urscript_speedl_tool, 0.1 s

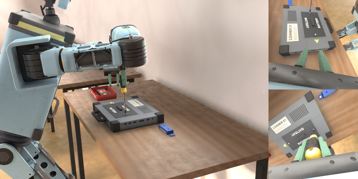R -64 379 1443, 4 100 0, 9 0 -100, 32. L -132 465 1733, 4 64 -76, -100 1 -4, 30. Base. Camera 584, -1 28 96, 100 5 0

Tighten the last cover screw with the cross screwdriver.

speedl(in_tool([0.000, 0.001, 0.000, 0.08, 0.00, -2.10]), a=5) # right
rq_move(255) # right
speedl(in_tool([0.000, 0.000, 0.000, 0.00, 0.00, 0.00]), a=5) # left
rq_move(185) # left
set_base([0.000, 0.000, 0.00])
